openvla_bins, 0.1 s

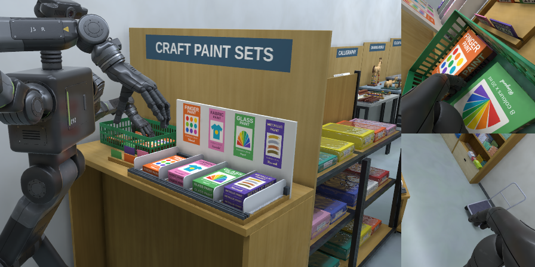R -140 -31 900, -2 96 26, 99 5 -13, 96, tips 15 -12 123, 21 106 124, 4 106 125, -13 107 122, -28 104 102. L -320 35 2050, 10 93 35, -72 -18 67, 96, tips 16 13 121, 21 -110 122, 4 -111 123, -12 -111 119, -28 -108 100. Base. Camera 613, 2 -97 -26

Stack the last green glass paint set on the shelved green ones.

128 128 128 128 128 128 255 128 128 128 128 128 128 128 128 128 128 128 128 128 128 128 128 128 128 128 128 128 255 128 129 127 128 128 128 128 128 128 128 128 128 128 128 128 128 128 128
